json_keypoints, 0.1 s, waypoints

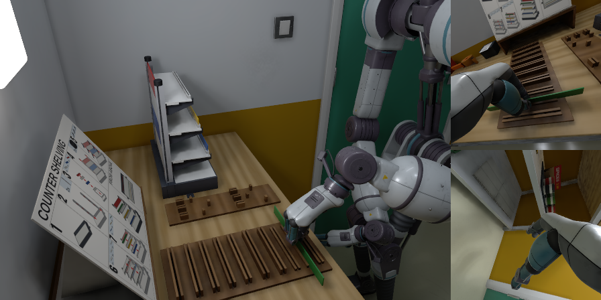R 235 -2 464, -10 -67 -73, 98 -18 3, 119, tips 21 -14 152, 30 130 154, 6 130 154. L 558 372 887, 6 -13 -99, -93 -38 -1, 0, tips 22 -48 153, 25 -66 155, 9 -54 89. Base. Camera 838 1021 1534, -13 -87 -48, -99 16 -3
{"right": {"points": [246.7, 79.0, 551.5, 166.2, 10.5, 461.8, 302.9, -14.3, 465.7], "thumb": [21.3, -13.6, 151.9], "index": [29.9, 129.7, 153.6], "middle": [5.8, 130.3, 154.5]}, "left": {"points": [550.9, 387.5, 1005.4, 549.2, 368.2, 886.6, 567.7, 375.8, 886.7], "thumb": [21.5, -47.9, 152.8], "index": [25.1, -66.1, 155.0], "middle": [8.8, -53.6, 89.3]}, "base": [0.0, 0.0, 0.000]}

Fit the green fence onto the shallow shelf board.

{"right": {"points": [246.7, 78.7, 552.0, 166.3, 10.2, 462.0, 303.1, -14.2, 465.9], "thumb": [21.2, -13.5, 151.9], "index": [30.0, 129.5, 153.6], "middle": [5.7, 130.2, 154.5]}, "left": {"points": [553.6, 378.1, 1055.1, 552.0, 358.8, 936.3, 570.6, 366.4, 936.5], "thumb": [22.4, -57.0, 149.6], "index": [26.7, -55.9, 151.5], "middle": [8.8, -53.8, 84.1]}, "base": [0.4, 0.1, 0.000]}
